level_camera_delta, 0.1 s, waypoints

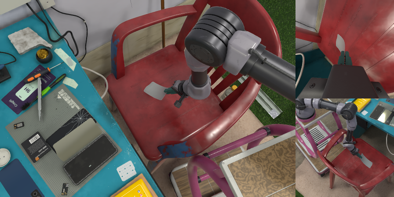R 99 1064 458, -45 85 27, 73 52 -44, 2. Camera 1674, 0 93 37, 100 0 0

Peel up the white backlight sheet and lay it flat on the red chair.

R529559482493500489499
